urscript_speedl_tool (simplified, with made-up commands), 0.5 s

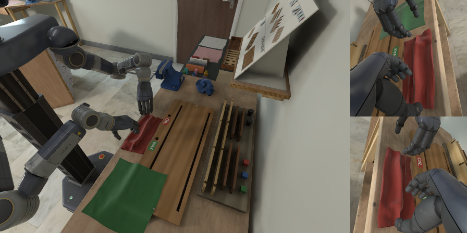R -217 627 471, 1 100 0, 71 0 71, 54, tips 15 13 125, 21 81 125, 4 82 125, -13 83 122, -28 85 109. L -157 630 639, 0 100 0, -6 0 100, 55, tips 15 -12 124, 21 -82 125, 4 -83 126, -13 -83 122, -28 -84 109. Base. Camera 720, 1 74 68, 100 -1 0

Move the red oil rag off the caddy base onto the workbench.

right: speedl(in_tool([0.020, -0.005, 0.009, 0.00, 0.01, -0.56]), a=5)
right: rq_move(114)
right: set_thumb([-0.001, 0.001, -0.002])
right: set_index([0.000, -0.002, 0.000])
right: set_middle([0.000, -0.002, 0.000])
right: set_ring([0.000, -0.002, 0.000])
right: set_little([0.000, -0.002, 0.000])
left: speedl(in_tool([0.015, 0.003, 0.008, 0.00, 0.01, 0.56]), a=5)
left: rq_move(122)
left: set_thumb([0.000, -0.007, 0.001])
left: set_index([0.000, 0.003, 0.000])
left: set_middle([0.000, 0.007, -0.001])
left: set_ring([0.000, 0.005, 0.000])
left: set_little([0.000, 0.002, 0.000])
set_base([0.000, 0.000, 0.000])
